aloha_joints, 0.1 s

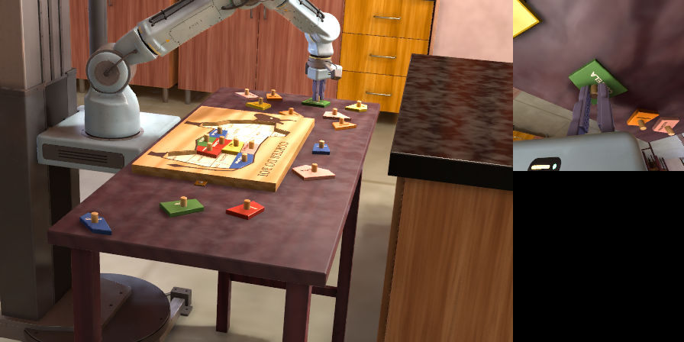R joints -12 52 39 81 -54 70 -104, 560 333 27, 0 0 -100, -61 -80 0, 11. Torso joints 466. Base. Camera 846 -1803 575, -20 92 -35, 97 23 5
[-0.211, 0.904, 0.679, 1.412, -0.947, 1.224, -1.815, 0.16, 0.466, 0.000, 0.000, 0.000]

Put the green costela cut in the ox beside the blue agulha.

[-0.210, 0.892, 0.682, 1.407, -0.944, 1.241, -1.826, 0.12, 0.466, 0.000, 0.000, 0.000]
